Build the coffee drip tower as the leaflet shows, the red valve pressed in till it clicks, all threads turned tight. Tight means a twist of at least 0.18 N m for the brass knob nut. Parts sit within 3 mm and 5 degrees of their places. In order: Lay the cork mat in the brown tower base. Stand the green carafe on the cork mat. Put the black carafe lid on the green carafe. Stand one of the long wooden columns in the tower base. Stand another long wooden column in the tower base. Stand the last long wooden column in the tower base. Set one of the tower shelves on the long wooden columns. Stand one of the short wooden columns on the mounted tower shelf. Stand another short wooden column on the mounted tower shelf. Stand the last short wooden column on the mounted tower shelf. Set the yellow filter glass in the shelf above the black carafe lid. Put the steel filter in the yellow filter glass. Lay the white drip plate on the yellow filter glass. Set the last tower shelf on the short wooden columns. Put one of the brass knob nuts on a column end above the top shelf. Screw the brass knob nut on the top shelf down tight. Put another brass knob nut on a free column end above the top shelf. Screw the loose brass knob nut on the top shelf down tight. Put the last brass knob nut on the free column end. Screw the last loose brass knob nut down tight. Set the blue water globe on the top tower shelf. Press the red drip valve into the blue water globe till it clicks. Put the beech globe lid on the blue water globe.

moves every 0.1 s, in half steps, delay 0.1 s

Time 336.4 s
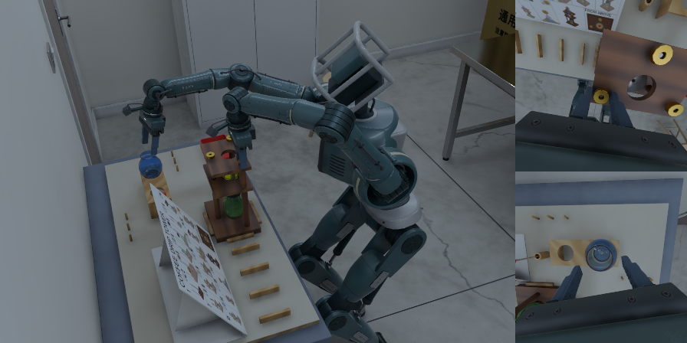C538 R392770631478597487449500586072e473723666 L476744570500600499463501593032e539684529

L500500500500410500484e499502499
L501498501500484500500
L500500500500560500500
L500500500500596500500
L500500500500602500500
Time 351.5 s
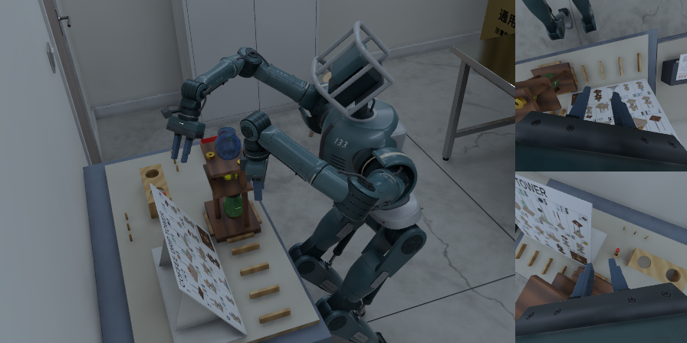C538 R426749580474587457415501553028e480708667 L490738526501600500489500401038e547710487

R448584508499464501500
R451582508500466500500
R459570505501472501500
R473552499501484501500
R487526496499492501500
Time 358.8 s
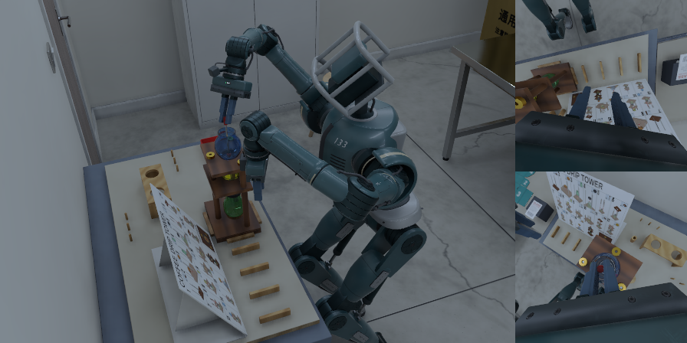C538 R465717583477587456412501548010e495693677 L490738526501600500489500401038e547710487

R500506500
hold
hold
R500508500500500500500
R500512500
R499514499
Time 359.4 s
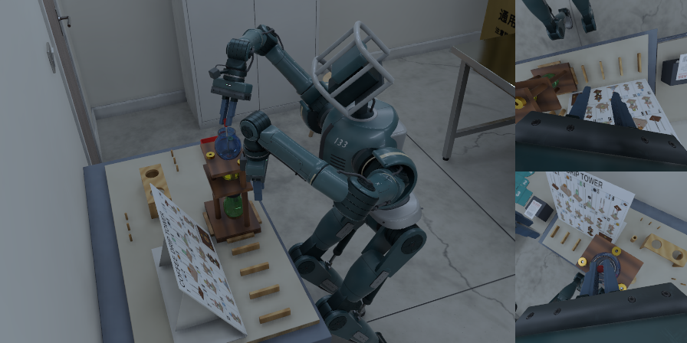C538 R465718583476587456412501548010e495694677 L490738526501600500489500401038e547710487

R499516499500500500500
R499520499
R497522497
hold
R497514497
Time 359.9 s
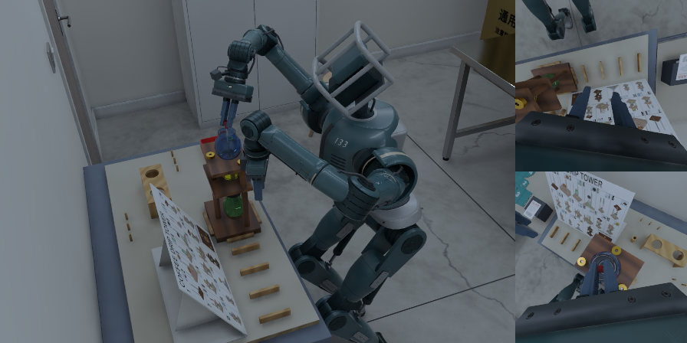C538 R465720584476586455412500548010e494694678 L490738527500600500489500401038e547710487

hold
hold
R497518497
R497520497
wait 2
R497514497
R497506497
R497498497
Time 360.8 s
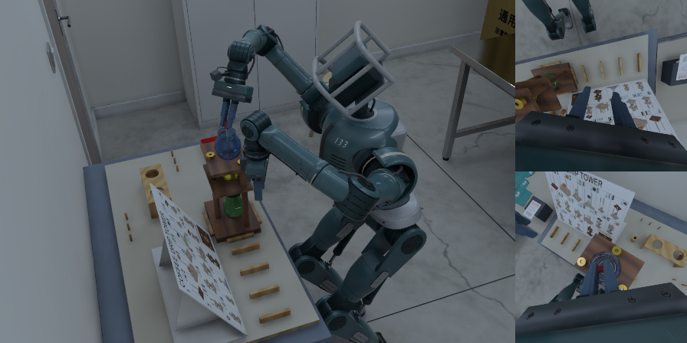C538 R465720584476586455412500548010e494694678 L490738527501600500489500401038e547710487

R499490499
R500488500
hold
hold
hold
R501506501
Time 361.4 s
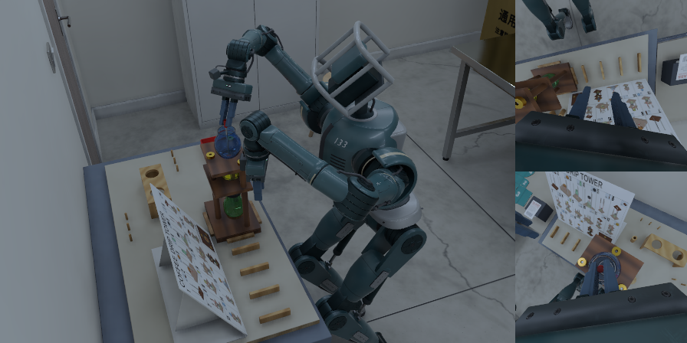C538 R465719583476586456412501548010e494694677 L490738526501600500489500401038e547710487

R501510501
hold
R500502500500500500513
hold
hold
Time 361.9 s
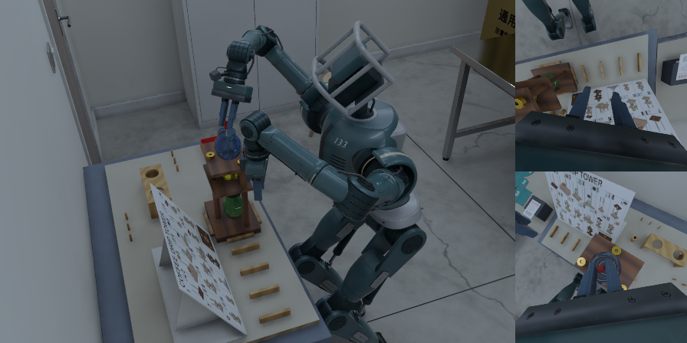C538 R465720583476586456412501548021e494694678 L490738526501600500489500401038e547710487

hold
R500498503
R504484510
R509470517
R512470522500498500500e516492515
R513482529500496500540
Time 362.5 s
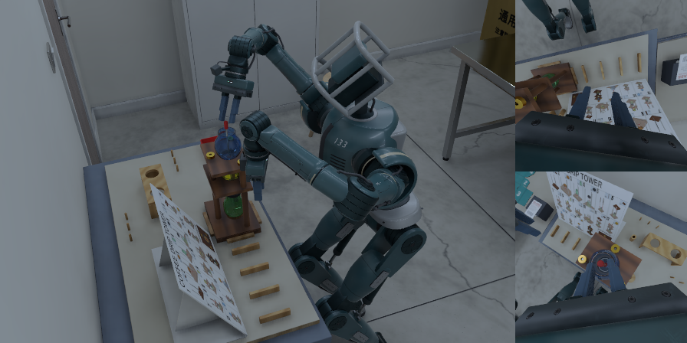C538 R466716586476586455412501548023e495694679 L490738526501600500489500401038e547710487

R517508546500490500540
R519536562500484500540
R515556569499478499539
R507568571501474499500
R496576565501474499500
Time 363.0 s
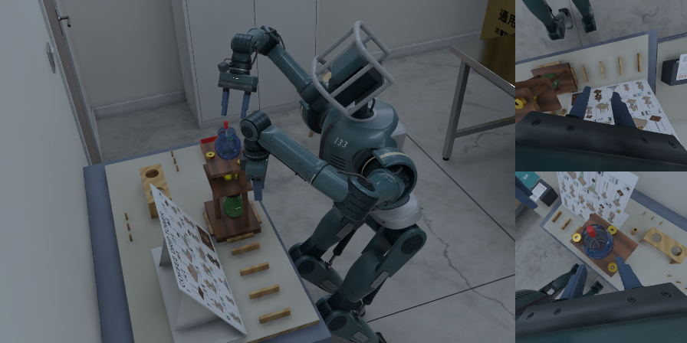C538 R470723601483586452406501535057e497701693 L490738527501600500489500401038e547710487

R486580558500472500500
R477582553500470500500e504564548
R472586547501470499500e505556538
R469590542501470499500e501554528
R470590535501470501500e498548520
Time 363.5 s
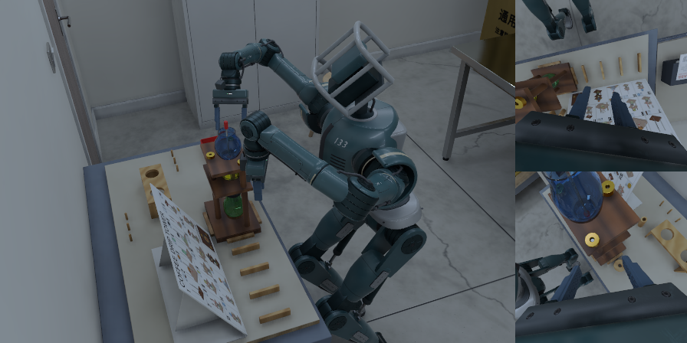C538 R465746616497586449400501508074e497720708 L490738526501600500489500401038e547710487

R470594529501472501500e496542513
R471594522500472500500e493536507
R472598518500474500500e489532500
R473598513500476500500e486528495
R473598511500480500500e483524489
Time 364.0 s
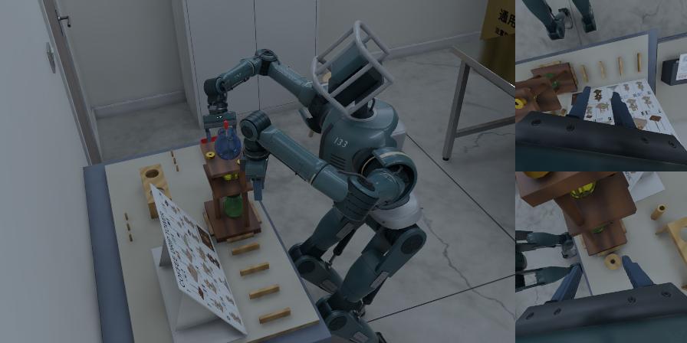C538 R458770623509586450401501484074e496731711 L490738526501600500489500401038e547709487

R475598506501484501500
R479600499
R484594493
R493572487499500501500
R497550486
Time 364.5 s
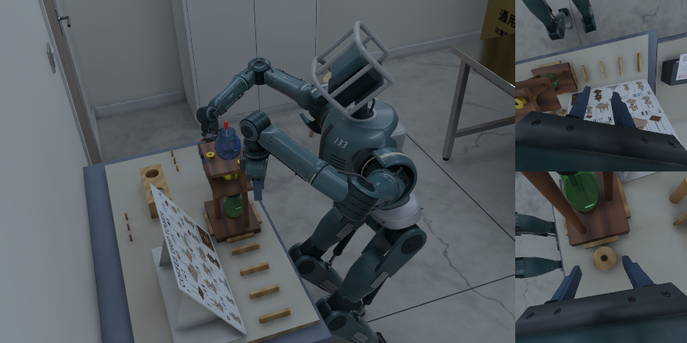C538 R452799623515586452404501473074e491738708 L490738526501600500489500401038e547710487

R501524490
hold
hold
hold
R498516493
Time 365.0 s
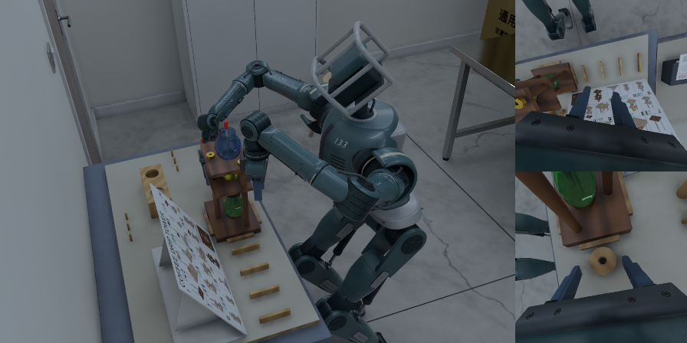C538 R452804621514586451404501472074e489740706 L490738526501600500489500401038e547710487

R498530487501500499500
R502532486
R504526487
R503518491
R500510494
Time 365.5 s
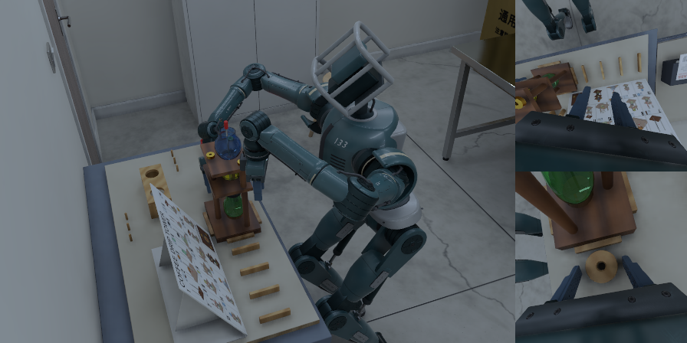C538 R453810618515586452404501472074e486742704 L490738526501600500489500401038e547710487

hold
hold
R500500500501500501480
hold
hold
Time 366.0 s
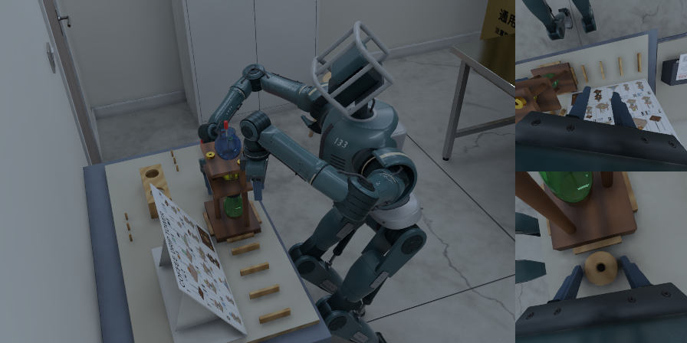C538 R453811618515587452404501473064e486742703 L490738526501600500489500401038e547710487

hold
hold
hold
R500486500
R500472500
R500466500e504486504
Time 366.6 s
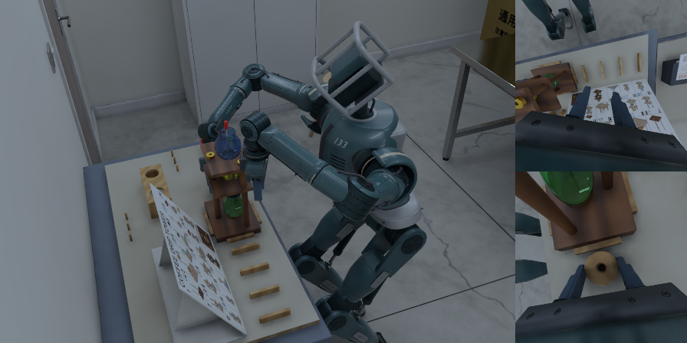C538 R453809618514587452404501472056e486742703 L490738526501600500489500401038e547710487

R500470500e504486504
R500484500e503492503
Re501498501
hold
hold
R503476500
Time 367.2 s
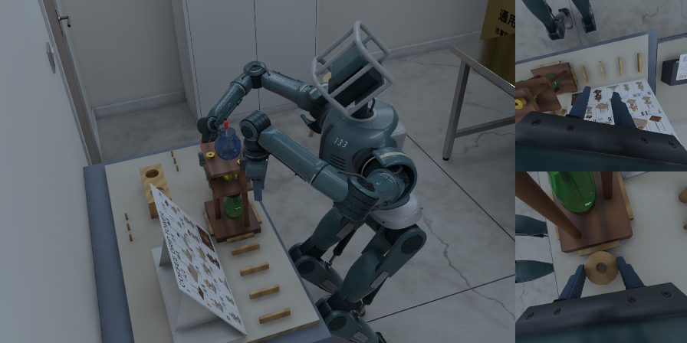C538 R452804618514587452404501473056e487740704 L490738526501600500489500401038e547710487

R504450501500502500500
R506424503500508500500
R510404504500512500500e520468516
R511394505500512500500e522464515
R513392507500514500500e520466511
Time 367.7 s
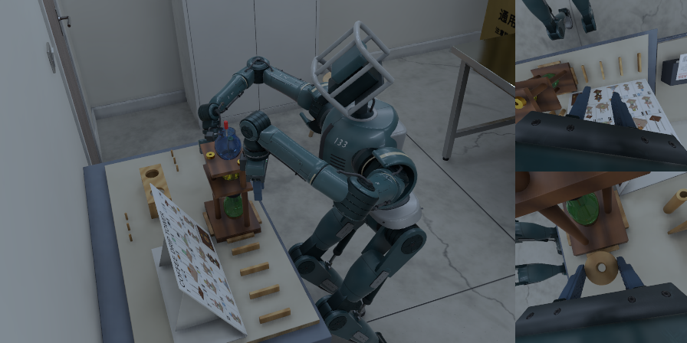C538 R454789618512587452403501478056e490735707 L490738527501600500489500401038e547710487

R514392505501514499500e517468508
R514390502500514500500e514466502
R514394500500514500500
R515394495500514500500
R518396487500512500500
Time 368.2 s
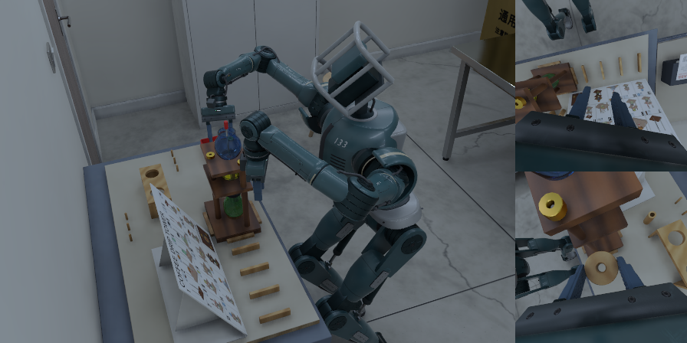C538 R457759619505587451400501491056e495726708 L490738526501600500489500401038e547710487

R519400480500508500500
R523414470501504499500e496450469
R524424457e495448462
R525424444e493448452
R524420437e491446442
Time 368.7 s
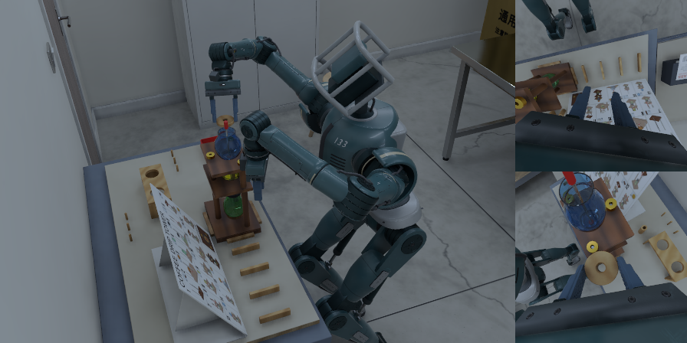C538 R462735614502587451400501498056e494713701 L490738527501600500489500401038e547710487

R517418436e493446435
R511420439e497450434
R506440450
R503462465
R501484484
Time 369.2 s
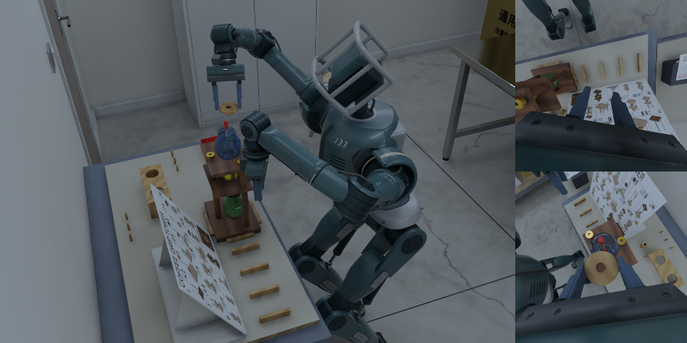C538 R467712596502587451400501498056e492699684 L490738526501600500489500401038e547710487

R500496497
hold
hold
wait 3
R499502501
hold
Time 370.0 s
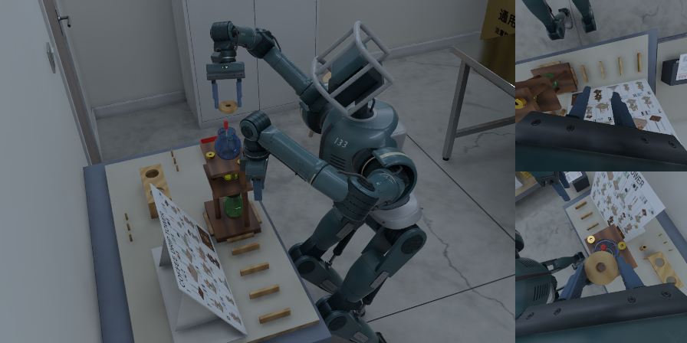C538 R467710594502587451400501498056e492698681 L490738526501600500489500401038e547710487

hold
hold
R497500480
R493502461
R493504455
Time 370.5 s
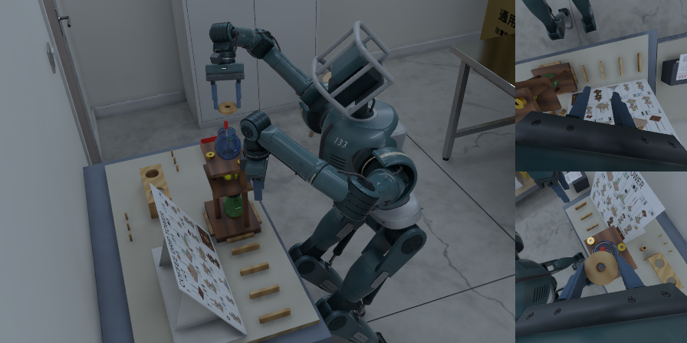C538 R467710592502587451400501498056e492698680 L490738527501600500489500401038e547710487

R493504463
R495504476
R497506486
R498508493
R500510497
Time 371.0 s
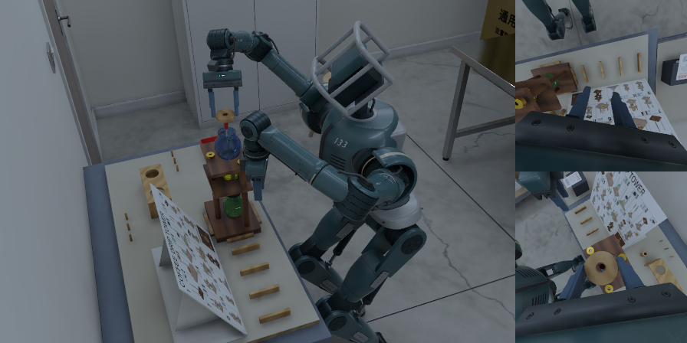C538 R465712584502587451400501498056e490697673 L490738526501600500489500401038e547710487

R500510500
R500510500
R500510500
R500508500
R500504500
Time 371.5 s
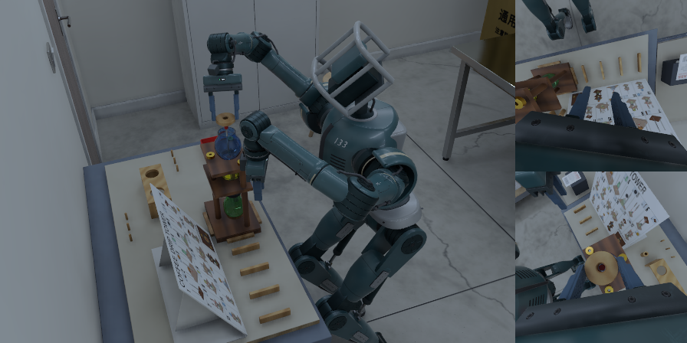C538 R465715584502587451400501498056e489698674 L490738526501600500489500401038e547710487

R500502500
hold
hold
R500512500497500500500
R500526500
R499536501e499508516
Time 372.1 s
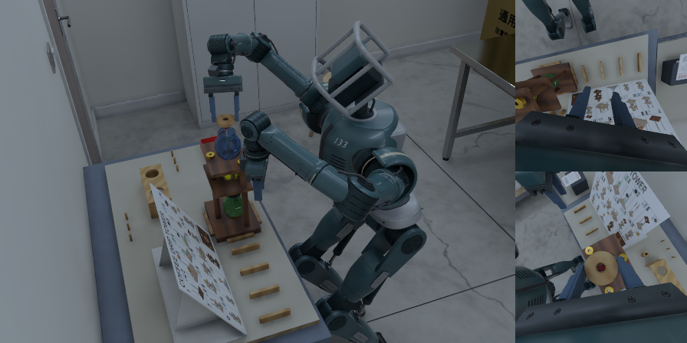C538 R465716584502587450400501498056e489699675 L490738526501600500489500401038e547710487

R500540500
R501530501
R500518500
R500508500
R500504500
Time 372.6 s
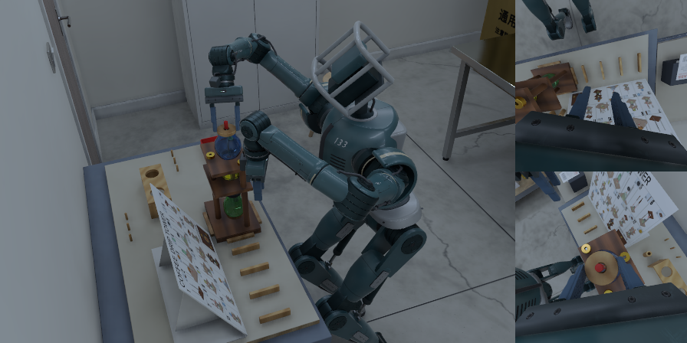C538 R465724584502586450400501498056e488701678 L490738527501600500489500401038e547710487

hold
hold
R500504500501500499513
hold
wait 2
R502492504
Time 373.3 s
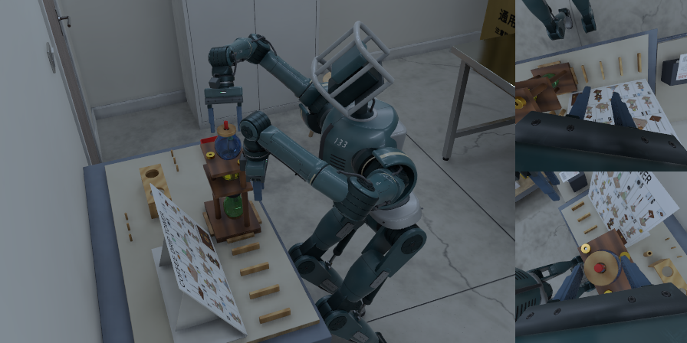C538 R465725584502587450400502498069e488702678 L490738526501600500489500401038e547710487

R499478513
R498474526
R497482541
R494496561500500500506
R492512584
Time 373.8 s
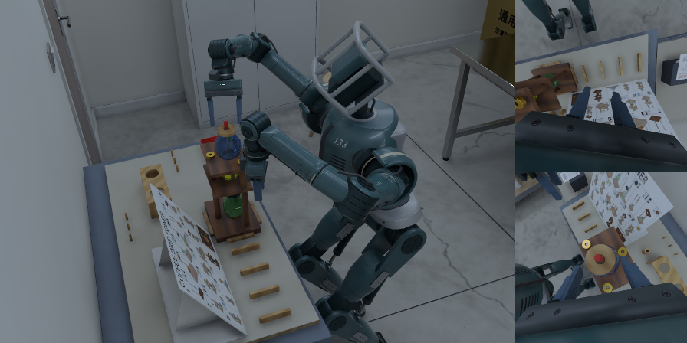C538 R465720589502587450400502498069e489702681 L490738526501600500489500401038e547710487

R490522595e520534574
R487526598e525538573
R486526597e524542567
R483526597e524544562
R483526594e525542555
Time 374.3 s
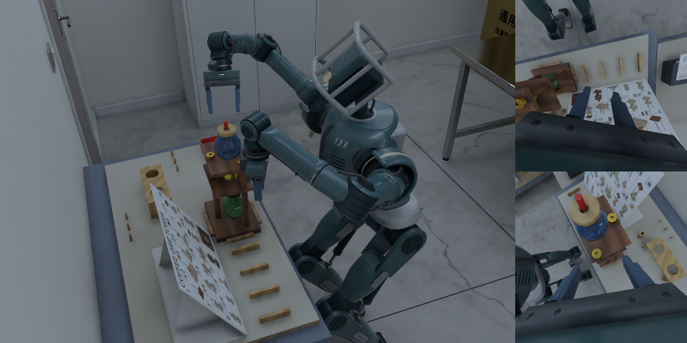C538 R462726614502586450400501498075e495711700 L490738526501600500489500401038e547710487

R483526594
R487520581
R490516560
R492510534
hold
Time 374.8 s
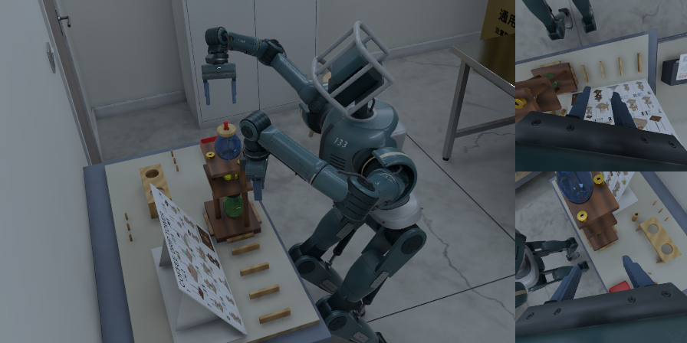C538 R458732637502586450400502498075e501722712 L490738527501600500489500401038e547710487

R499500501
hold
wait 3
R501498499
hold
hold
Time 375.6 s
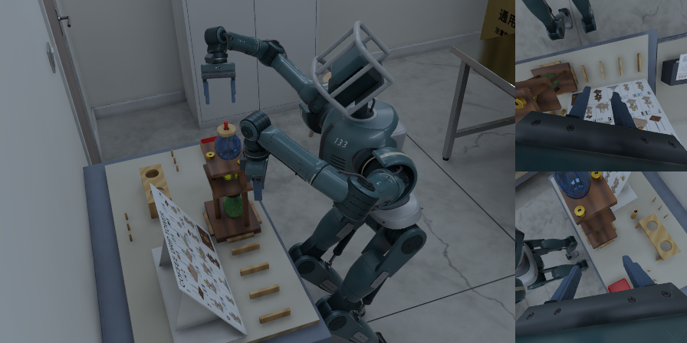C538 R457732639502587450400502498075e501723713 L490738526501600500489500401038e547710487

hold
hold
hold
hold
hold
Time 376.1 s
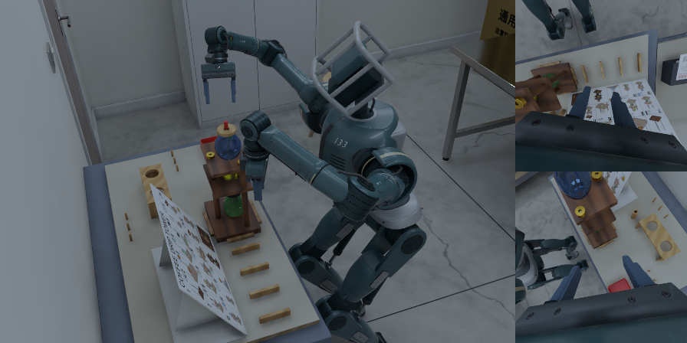C538 R458732639502587450400502498075e501722713 L490738526501600500489500401038e547710487

hold
hold
hold
hold
hold
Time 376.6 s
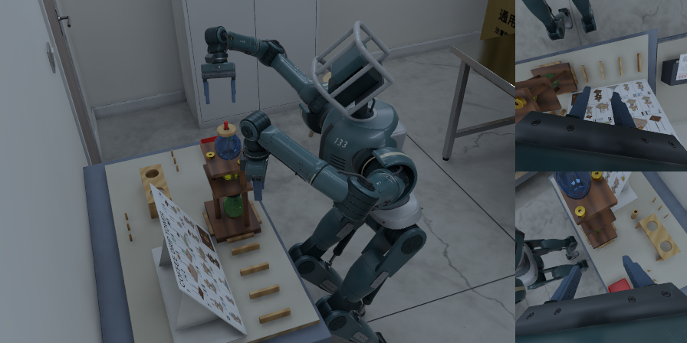C538 R458732639502587450400502498075e501722713 L490738526501600500489500401038e547710487

done
